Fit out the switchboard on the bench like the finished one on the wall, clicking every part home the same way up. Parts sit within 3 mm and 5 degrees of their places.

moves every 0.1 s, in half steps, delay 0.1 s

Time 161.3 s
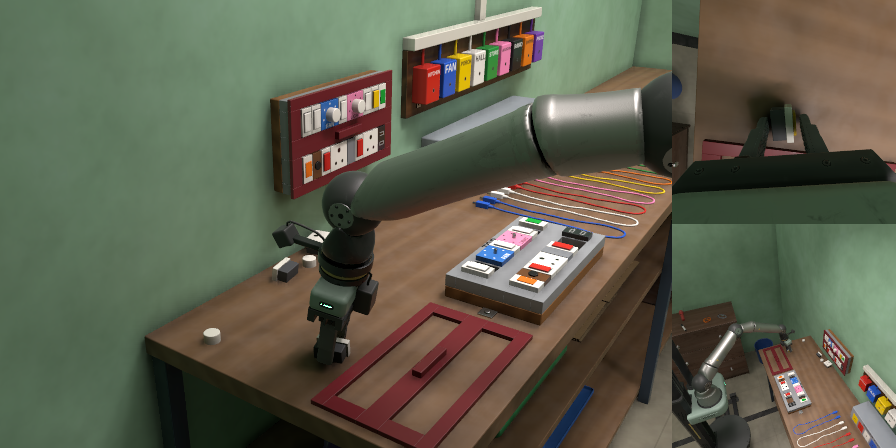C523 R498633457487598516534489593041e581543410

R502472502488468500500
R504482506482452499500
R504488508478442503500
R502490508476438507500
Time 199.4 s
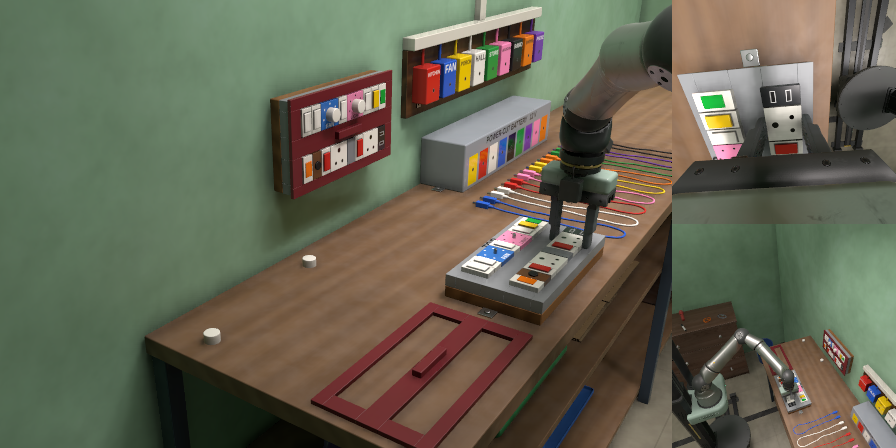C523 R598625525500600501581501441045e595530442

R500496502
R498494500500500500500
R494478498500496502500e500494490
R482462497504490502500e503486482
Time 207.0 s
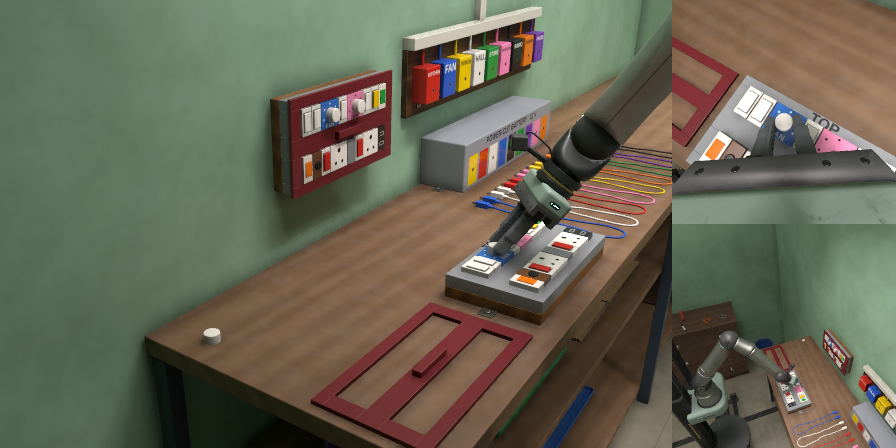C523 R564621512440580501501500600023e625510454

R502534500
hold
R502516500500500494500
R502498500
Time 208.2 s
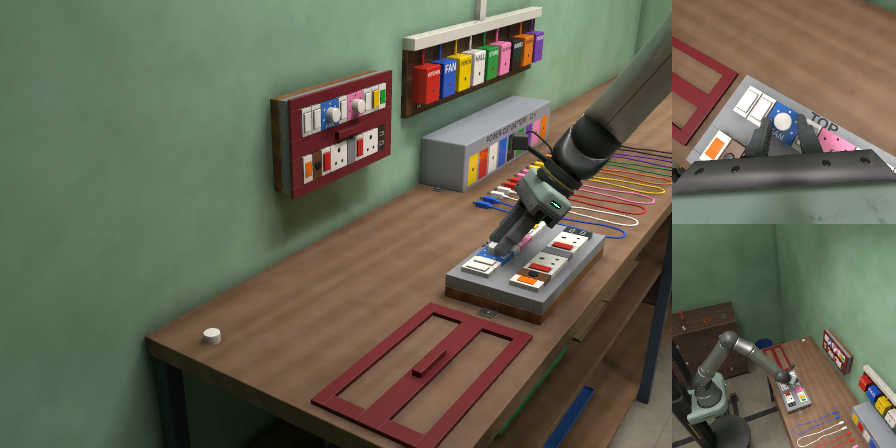C523 R564621512441580501501500600033e626510453

R490462490500498500500
R457468475500496502500e489494474
R417484462500494504500
R395496455500492504500
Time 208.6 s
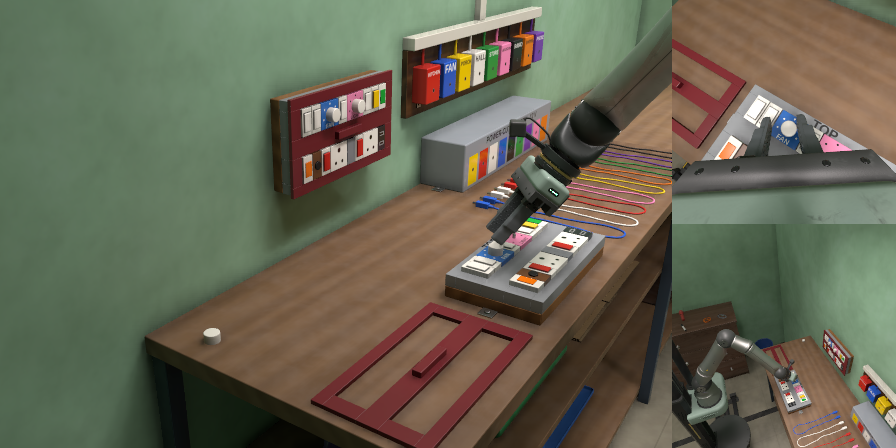C523 R560615509440580500500500600033e626508449

R393502455500494504500
R391508453500494502500
R389510455500494504500
R389512455500494504500
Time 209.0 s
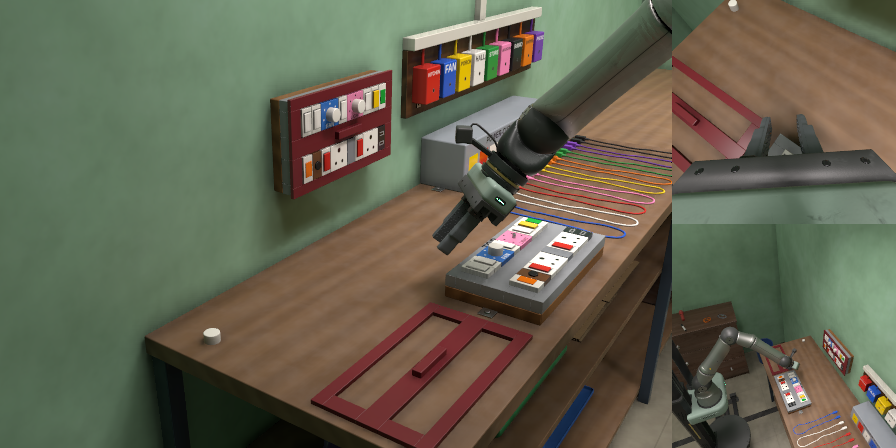C523 R536615499438579496494500600033e617512446

R391512455500494504500e444538486
R391510455500494504500e442542482
R391512457500494504500
R391512457500496504500
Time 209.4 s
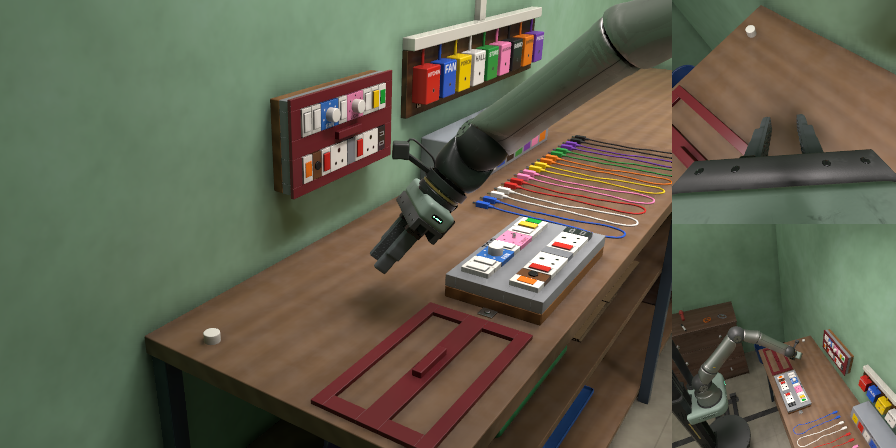C523 R511617489437577493490500599033e604520444

R391512455500496504500
R391512455500496504500
R391512457
R393510459502498502500
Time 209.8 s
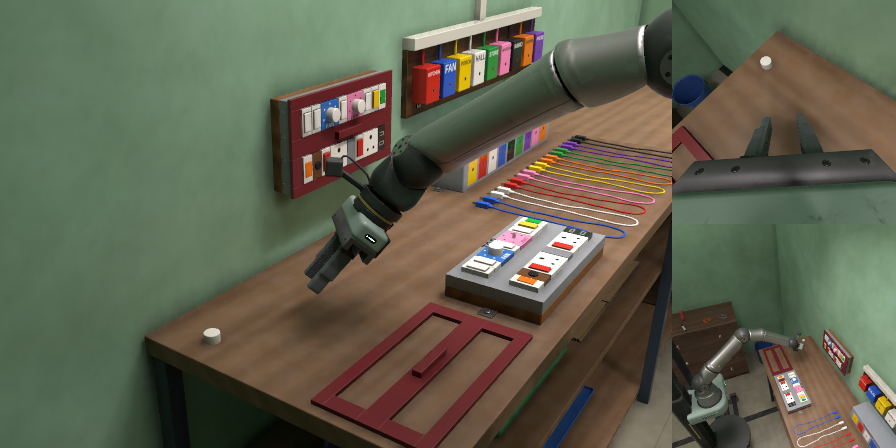C523 R487620479435575490486501599033e592534440

R401508461
R419506468500498502500
R437504474
R466502489
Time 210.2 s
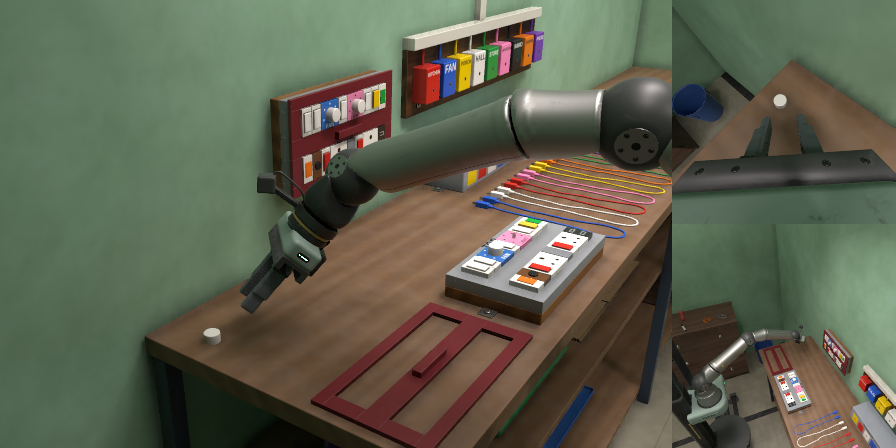C523 R465622470435575489484500599033e580552436

hold
R500498502
hold
R498504500500500500503
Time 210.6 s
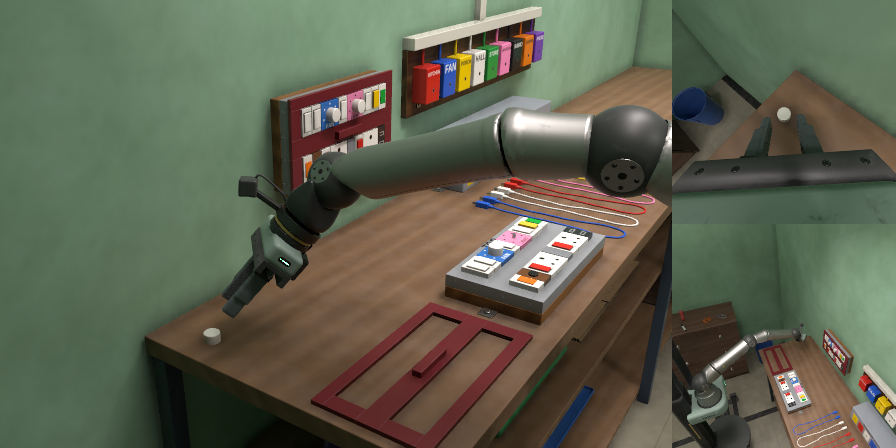C523 R461622468434575489484500599033e579557436

R492516498
R484532498500500502500
R482536497
R484534498
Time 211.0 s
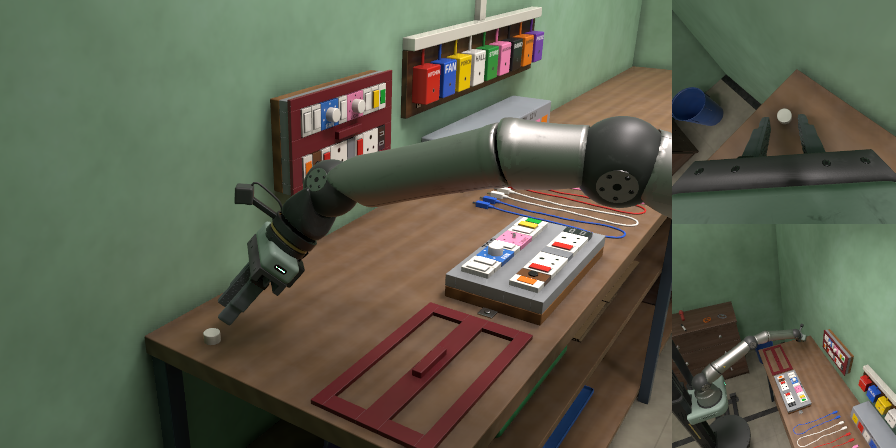C523 R459626468434574489484500599036e577562436

R486528498
R488522498
R492514500
R494508500
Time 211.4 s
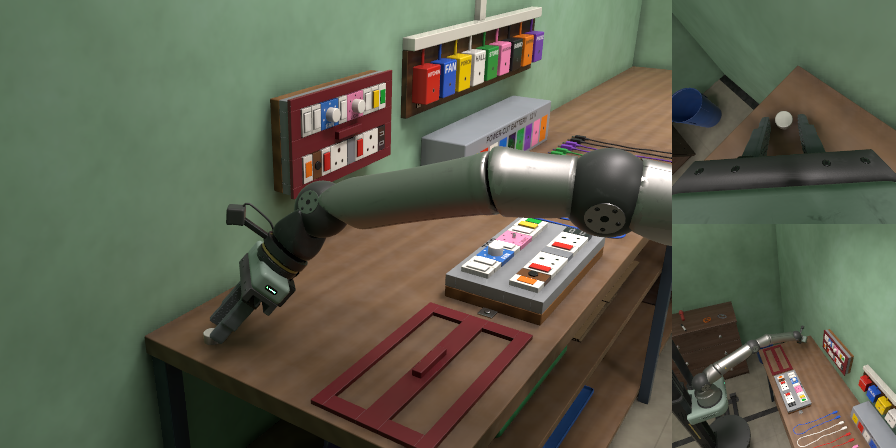C523 R456633467434574489484500599036e576571438

hold
hold
hold
R500500500500500500464
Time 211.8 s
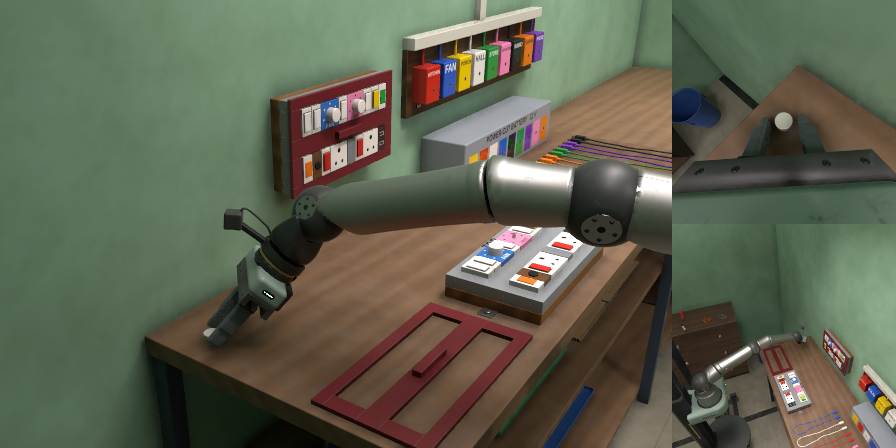C523 R455634467434574489484500599036e576573438

hold
hold
hold
R506490502
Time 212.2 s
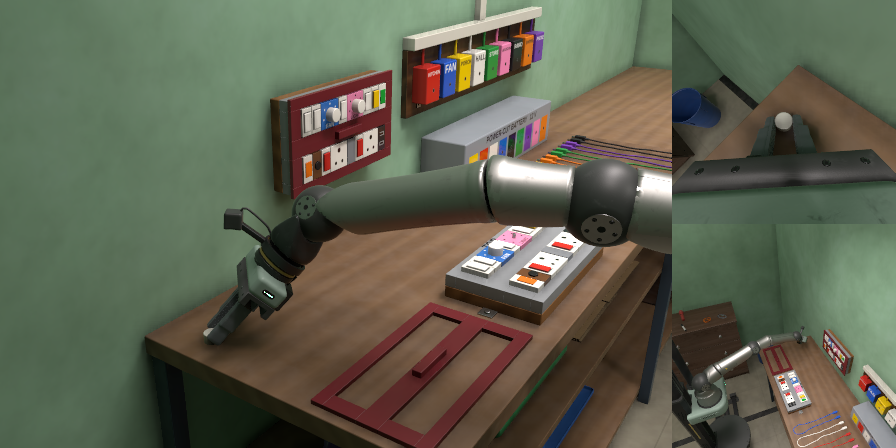C523 R455634467434574489484500599023e576573438

R516470506
R538458517e514418488
R567466532
R591478543
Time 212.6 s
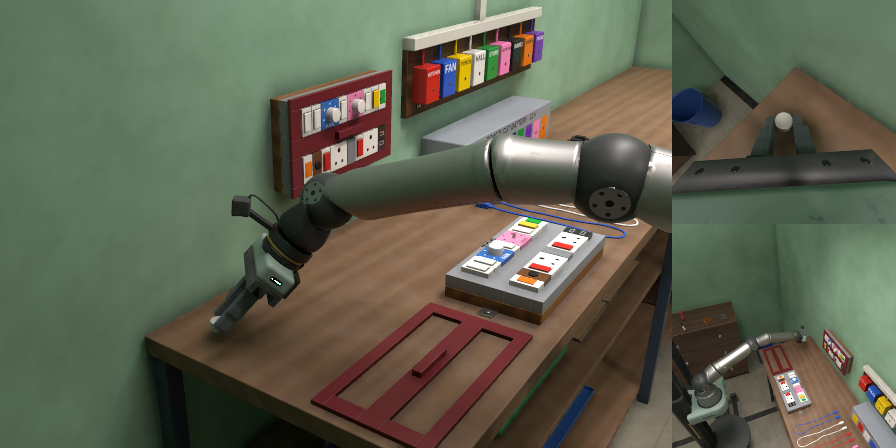C523 R459628469434574489484500599023e577562437

R601490551
R603502553
R603510553e549440537
R595516549e543456535
